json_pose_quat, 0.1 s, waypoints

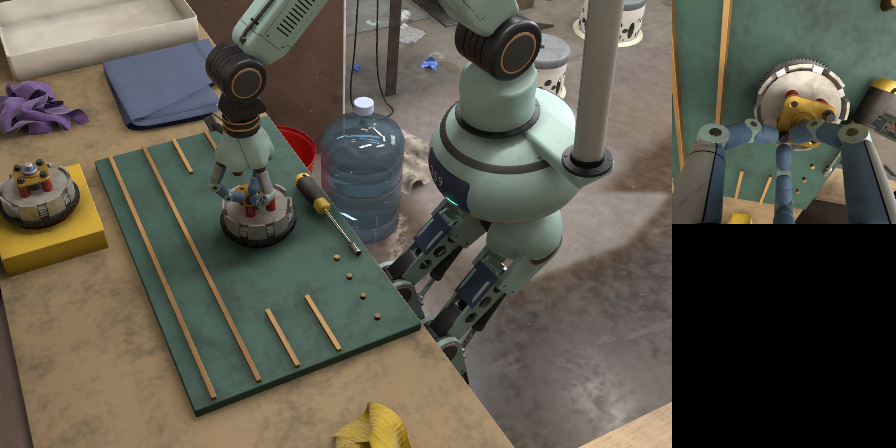R 480 34 104, -1 0 -100, -97 22 1, 15, tips 0 -15 132, 13 8 133, -13 7 132. Base. Camera 785 989 940, -33 -67 -67, -90 44 0
{"arm": {"position": [0.480, 0.034, 0.104], "rotation": [0.004, 0.623, -0.782, -0.001], "gripper": 0.015, "thumb": [0.000, -0.015, 0.132], "index": [0.013, 0.008, 0.133], "middle": [-0.013, 0.007, 0.132]}, "base": [0.000, 0.000, 0.000]}

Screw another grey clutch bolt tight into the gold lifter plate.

{"arm": {"rotation": [0.004, 0.609, -0.793, -0.002], "gripper": 0.005, "thumb": [0.000, -0.010, 0.132], "index": [0.009, 0.005, 0.133], "middle": [-0.009, 0.005, 0.132]}}
